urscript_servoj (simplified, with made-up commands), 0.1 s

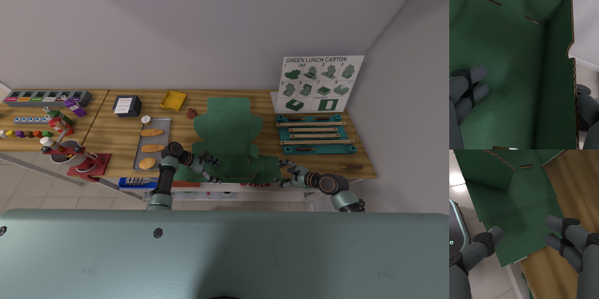R joints -30 33 113 58 -48 14, 369 -248 63, 46 47 -75, 88 -35 31, 47, tips 0 -33 146, 12 31 147, -12 32 147. L joints -2 -4 87 46 -93 15, 376 36 41, -11 -76 -64, -94 -12 31, 83, tips 0 51 145, 12 -50 147, -12 -50 147. Torso joints 818. Base. Head 1 62. Camera 112 0 761, 47 1 -88, 1 -100 0
right: servoj([-0.5191, 0.5703, 1.9764, 1.0054, -0.8435, 0.2528])
right: rq_move(160)
right: set_thumb([0.000, -0.033, 0.146])
right: set_index([0.012, 0.031, 0.147])
right: set_middle([-0.012, 0.032, 0.147])
left: servoj([-0.0264, -0.0641, 1.5120, 0.8022, -1.6251, 0.2561])
left: rq_move(86)
left: set_thumb([0.000, 0.051, 0.145])
left: set_index([0.012, -0.050, 0.147])
left: set_middle([-0.012, -0.050, 0.147])
set_torso([0.818])
set_base([0.000, 0.000, 0.0000])
set_head([0.0101, 1.0802])

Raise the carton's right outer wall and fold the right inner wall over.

right: servoj([-0.7186, 0.6097, 2.0343, 0.9473, -0.5512, 0.2274])
right: rq_move(159)
right: set_index([0.012, 0.032, 0.147])
left: servoj([-0.0109, -0.0635, 1.4593, 0.7981, -1.6250, 0.2563])
left: rq_move(75)
left: set_thumb([0.000, 0.047, 0.145])
left: set_middle([-0.012, -0.067, 0.145])
set_torso([0.817])
